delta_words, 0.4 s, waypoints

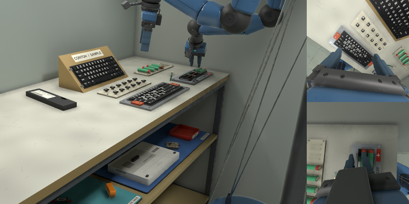R 232 390 1754, 14 84 52, 96 0 -27, 26. L -17 239 1342, -9 99 8, -6 -9 99, 94. Base. Camera 443, 2 32 95, 100 -7 0

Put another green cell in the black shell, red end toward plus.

R left 65 up 18 away 17 tipaway 1 ccw 25 L near 1 tipaway 0
